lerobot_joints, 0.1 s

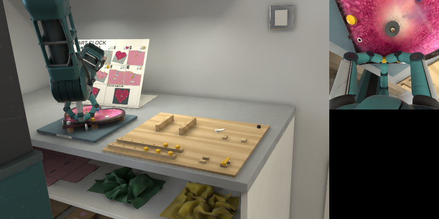R joints -33 11 92 38 -89 113, 366 268 903, 0 0 -100, 26 -97 0, 10, tips 0 -13 136, 12 7 136, -11 7 136. Torso joints 800. Base. Camera -411 -641 1314, 77 55 -32, 56 -82 -7
{"j1.pos": -33.3, "j2.pos": 11.4, "j3.pos": 92.0, "j4.pos": 37.6, "j5.pos": -89.1, "j6.pos": 112.5, "grip.pos": 7, "thumb_x.pos": 0.0, "thumb_y.pos": -13.3, "thumb_z.pos": 136.4, "index_x.pos": 11.5, "index_y.pos": 6.7, "index_z.pos": 136.1, "middle_x.pos": -11.3, "middle_y.pos": 6.5, "middle_z.pos": 136.1, "t1.pos": 800.2, "forward.pos": 0.0, "left.pos": 0.0, "turn_left.pos": 0.0}

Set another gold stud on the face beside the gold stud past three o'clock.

{"j1.pos": -33.3, "j2.pos": 11.4, "j3.pos": 92.0, "j4.pos": 37.6, "j5.pos": -89.1, "j6.pos": 112.6, "grip.pos": 4, "thumb_x.pos": 0.0, "thumb_y.pos": -11.3, "thumb_z.pos": 135.5, "index_x.pos": 10.2, "index_y.pos": 5.5, "index_z.pos": 135.0, "middle_x.pos": -10.3, "middle_y.pos": 4.5, "middle_z.pos": 135.1, "t1.pos": 800.2, "forward.pos": 0.1, "left.pos": 0.0, "turn_left.pos": 0.0}
